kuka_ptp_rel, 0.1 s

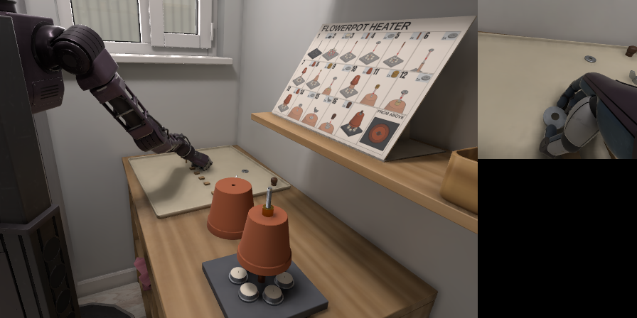R joints 25 21 -18 50 -20 -51 120, 566 -372 784, 50 3 -86, 7 -100 0, 19, tips 14 15 90, 14 55 91, 5 37 62, -8 33 55, -18 33 50. Torso joints 777. Base. Camera -659 -603 1319, 93 5 -37, 7 -100 5

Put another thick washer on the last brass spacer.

GRIP(18.6)
SET_index({index_x 0.0, index_y -1.2, index_z 0.1})
